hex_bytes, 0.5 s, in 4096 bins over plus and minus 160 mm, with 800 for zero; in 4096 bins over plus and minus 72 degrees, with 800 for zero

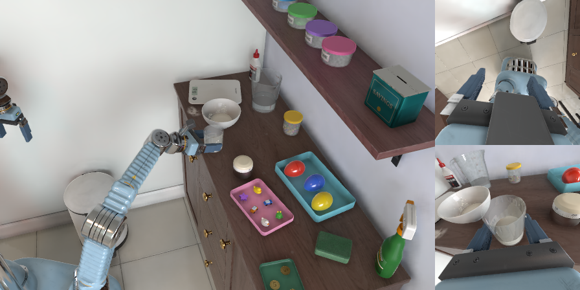R -7 954 1034, 80 37 47, 51 0 -86, 67. L -722 966 1068, 0 100 0, 98 0 -20, 94. Camera 1804, 1 69 73, 100 -1 0

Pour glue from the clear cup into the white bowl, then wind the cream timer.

74980B8457FD8037FF00D800800800800800800000
